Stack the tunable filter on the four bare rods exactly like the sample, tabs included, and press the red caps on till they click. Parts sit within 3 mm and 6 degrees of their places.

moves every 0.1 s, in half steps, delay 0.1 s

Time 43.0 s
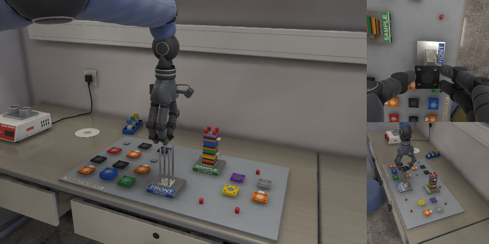C520 R485589463500600501459500409040t500467677i515529678m485530678e445489365

hold
hold
R500504500498502500500
R504512498500504500500
R502512498
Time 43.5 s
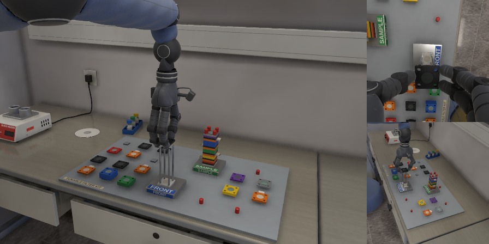C520 R486592462500600500458499409040t500467677i515529678m485530678e445490365

R498508498
R496508500
R498506502
R498504500
hold
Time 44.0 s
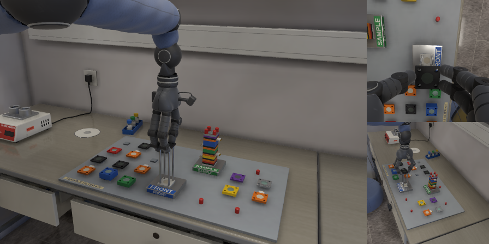C520 R486594462500600500458500409040t500467677i515529678m485530678e445491365

hold
R496498500
R496500500
R496512500
R496528500
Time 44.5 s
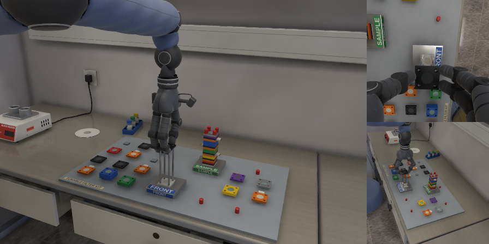C520 R486596462500600500458500409040t500467677i515529678m485530678e445491365

R496548500
R498562500e508514512
R498568500e508512512
R496568500
R496566500
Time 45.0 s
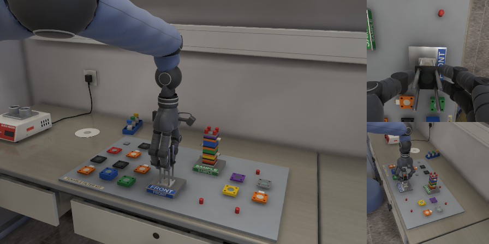C520 R486613462499600499458499409040t500467677i515529678m485530678e448495368

R496562500
R496548500
R498530500
R496514500
hold
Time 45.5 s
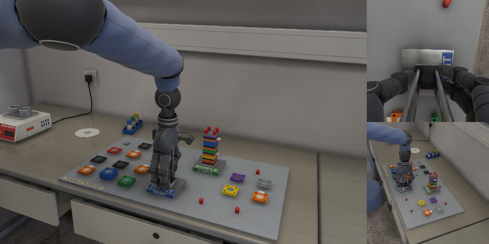C520 R486625462500600500458499409040t500467677i515529678m485530678e449498370

hold
Rt500505499i500496499m500497499
Rt500502500i500499500m500499500
Rt500499500i500501500m500501500
Rt500498500i500502500m500502500
Rt500497500i500504500m500504500
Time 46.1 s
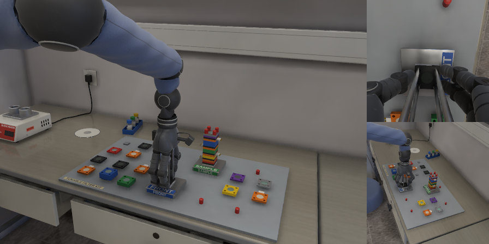C520 R486625462500600500458500409042t500466677i515530678m485531678e449498369

Rt500496500i500505500m500505500
Rt500495500i500507500m500506500
hold
hold
hold
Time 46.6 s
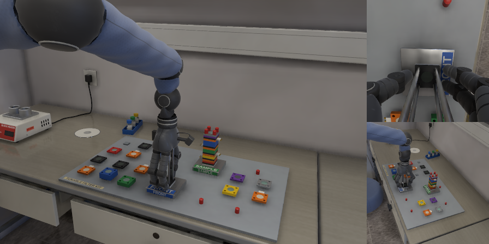C520 R486625462500600500458500409055t500460677i515538678m485538678e449498369

R496494500
R488478504
R476464511
R449470529
R425484548
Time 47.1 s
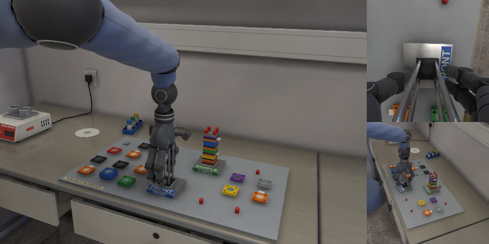C520 R481620465500600500458500409055t500460677i515538678m485538678e449497369

R421494566
R430498578
R434498583e530484577
R436498583e528482581
R436496583e526484583
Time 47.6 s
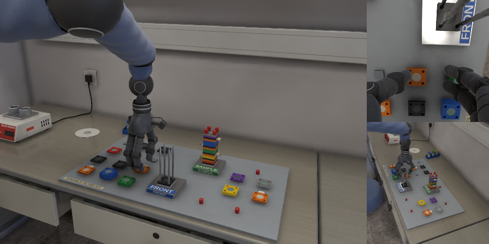C520 R462619486501600499458499409055t500460677i515538678m485538678e456493388

R436496581500498502500e524490583
R438496583e520488590
R438498583e518492590
R436496585e516496590
R438496585e512494594
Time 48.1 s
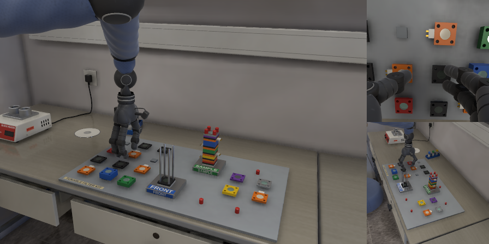C520 R445619509500600499459499409055t500460677i515538678m485538678e461489414

R438498583502498500500e508496592
R442496577e504498588
R455496559
R469496541
R482498520
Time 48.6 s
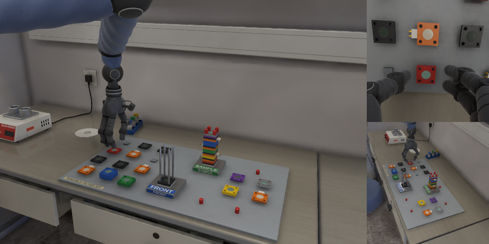C520 R432619527500600499459499409055t500460677i515538678m485538678e462487435

hold
hold
hold
R496514498t500501500i500499500m500499500
R494530498t500505499i500497499m500496499
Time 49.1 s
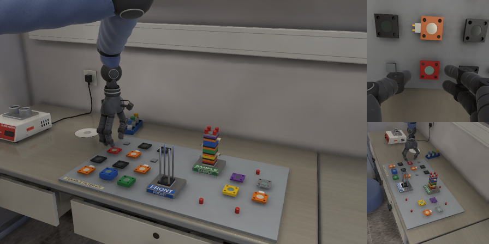C520 R431621528500600500459500409055t500460677i515538678m485538678e462489436

R494538498t500502500i500499500m500499500
R496534500i500499500m500499500
R496528500t500499500
R496516500500500500500
R496506500
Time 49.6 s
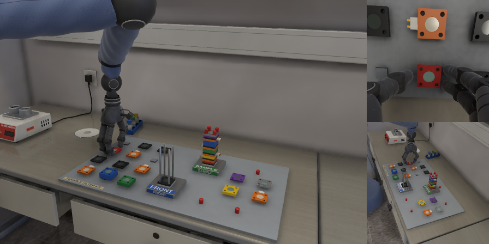C520 R431629528500600499459499409052t500462677i515536678m485536678e463494438

hold
hold
R498500500
R498502500
hold
hold
Rt500505500i500495500m500495500
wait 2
Rt500505500i500495500m500494500
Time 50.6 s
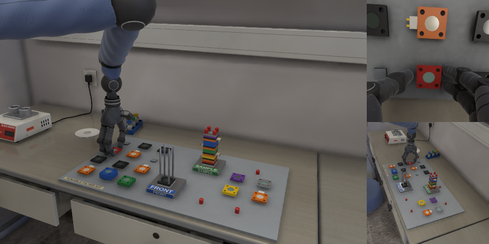C520 R431630528500600499459499409048t500464677i515533678m485536678e463494438

Rt500505500i500495500
Rt500505500i500495500
Rt500506500i500495500m500493499
Rt500501500i500501500
Rm500494500
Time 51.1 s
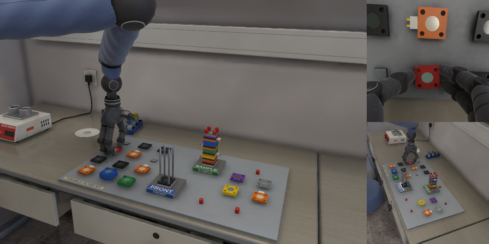C520 R431629528500600500459500409041t500467677i515529678m485532678e463494438

Rt500504499i500497499m500498499
Rt500507498i500494499m500497499
Rm500497499
R498490496i500496499e498492500
R502470492
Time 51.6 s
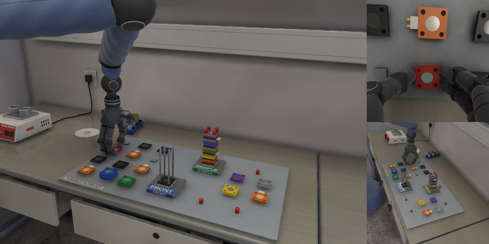C520 R431629528500600500459500409040t500467677i515528678m485531678e463494438

R514448482
R531438459
R545440441
R552446433e490478406
R558450431e486480406
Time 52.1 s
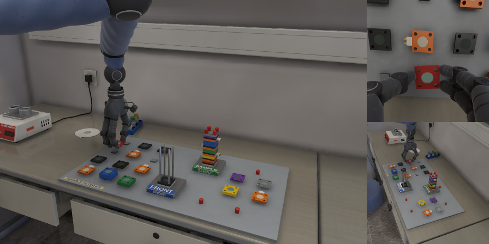C520 R439616517500600500459500409040t500467677i515529678m485532678e461487419

R556452431e484488410
R558452431e482494410
R558452431e480496414
R556452431e478498420
R556452431
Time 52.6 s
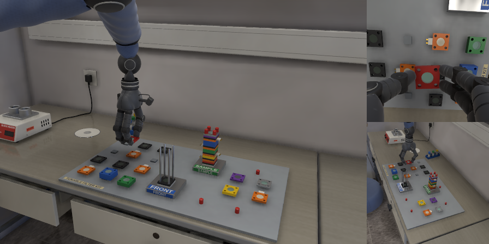C520 R456604498499600500459500409040t500467677i515529678m485532678e456484394

R556452431
R556452431
R558454431e477504439
R558456431e477504445
R558466429e479514450
